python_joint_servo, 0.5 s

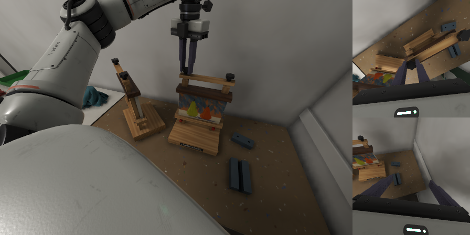R joints 15 137 49 136 -50 70 -111, 315 -180 1242, 64 0 -77, 0 -100 0, 128. L joints 117 43 -98 65 -77 107 -157, 537 347 1138, 0 0 -100, 0 -100 0, 30. Torso joints 377. Base. Head 41 45. Camera 131 53 1348, 53 46 -71, 65 -76 0
right.servo_j([0.267, 2.393, 0.862, 2.375, -0.874, 1.221, -1.939])
right.gripper.move(0.128)
left.servo_j([2.034, 0.754, -1.719, 1.143, -1.337, 1.866, -2.749])
left.gripper.move(0.030)
torso.move(0.377)
base.move(0.000, 0.000, 0.000)
head.move(0.714, 0.786)

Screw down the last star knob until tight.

left.servo_j([2.063, 0.751, -1.772, 1.143, -1.305, 1.844, -2.437])
left.gripper.move(0.043)
